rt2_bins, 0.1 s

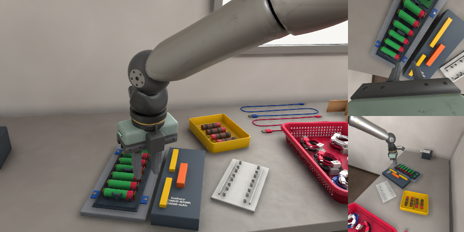R 558 -329 910, 3 -10 -99, -95 -32 0, 30. Camera 604 216 1301, -17 -89 -43, -98 17 3

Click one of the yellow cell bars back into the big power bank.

0 124 129 128 130 129 113 185
